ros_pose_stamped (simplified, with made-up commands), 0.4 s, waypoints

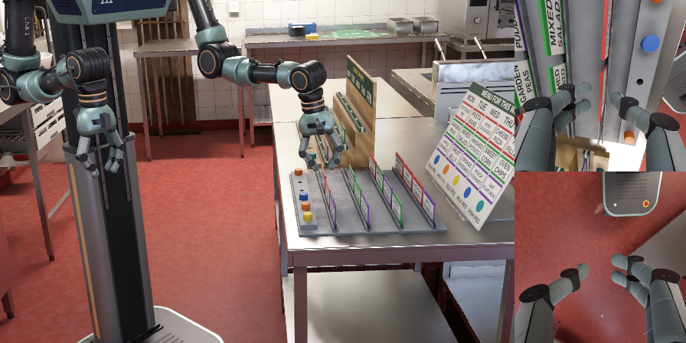R 276 -241 169, 0 0 -100, -2 100 0, 26, tips 0 -22 146, 12 21 147, -12 21 147. L 544 244 92, 12 10 -99, -74 -66 -16, 22, tips 0 20 145, 12 -19 147, -12 -19 147. Base. Camera 1352 -905 594, -63 69 -35, 75 66 -4
right_pose: {position: {x: 0.2764, y: -0.2412, z: 0.1688}, orientation: {x: 0.009, y: -1.000, z: -0.002, w: 0.001}}
right_gripper: {position: 0.0260}
right_thumb: {thumb_x: 0.0000, thumb_y: -0.0220, thumb_z: 0.1455}
right_index: {index_x: 0.0115, index_y: 0.0210, index_z: 0.1465}
right_middle: {middle_x: -0.0115, middle_y: 0.0210, middle_z: 0.1465}
left_pose: {position: {x: 0.5443, y: 0.2436, z: 0.0925}, orientation: {x: -0.909, y: 0.409, z: -0.036, w: 0.072}}
left_gripper: {position: 0.0222}
left_thumb: {thumb_x: 0.0000, thumb_y: 0.0202, thumb_z: 0.1454}
left_index: {index_x: 0.0115, index_y: -0.0189, index_z: 0.1468}
left_middle: {middle_x: -0.0115, middle_y: -0.0191, middle_z: 0.1466}
base: {forward: 0.0000, left: 0.0000, turn_left: 0.000}

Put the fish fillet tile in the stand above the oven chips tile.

right_pose: {position: {x: 0.2766, y: -0.2413, z: 0.1687}, orientation: {x: 0.009, y: -1.000, z: -0.002, w: 0.000}}
right_gripper: {position: 0.0258}
right_thumb: {thumb_x: 0.0000, thumb_y: -0.0226, thumb_z: 0.1461}
right_index: {index_x: 0.0115, index_y: 0.0211, index_z: 0.1462}
right_middle: {middle_x: -0.0115, middle_y: 0.0211, middle_z: 0.1462}
left_pose: {position: {x: 0.5465, y: 0.2444, z: 0.0764}, orientation: {x: -0.909, y: 0.409, z: -0.031, w: 0.071}}
left_gripper: {position: 0.0113}
left_thumb: {thumb_x: 0.0000, thumb_y: 0.0152, thumb_z: 0.1454}
left_index: {index_x: 0.0115, index_y: -0.0129, index_z: 0.1468}
left_middle: {middle_x: -0.0115, middle_y: -0.0142, middle_z: 0.1466}
